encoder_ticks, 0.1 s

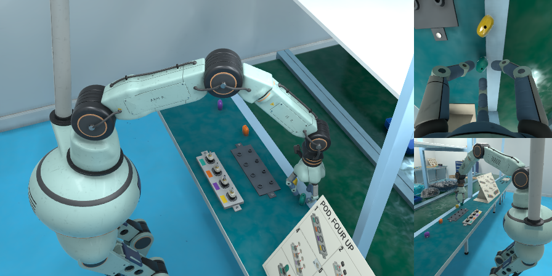R joints 23 56 70 4 47 7, 549 -250 46, 0 0 -100, 84 -54 0, 36, tips 0 -26 146, 22 13 147, -22 13 147. Torso joints 274. Base. Camera -189 -1161 1348, 29 67 -69, 92 -39 1
2314,2680,2849,2098,2583,2124,36,0,-26,146,22,13,147,-22,13,147,274,0,0,2048

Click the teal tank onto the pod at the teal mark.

2313,2696,2844,2099,2572,2124,37,0,-27,146,23,13,147,-23,13,147,274,0,0,2048
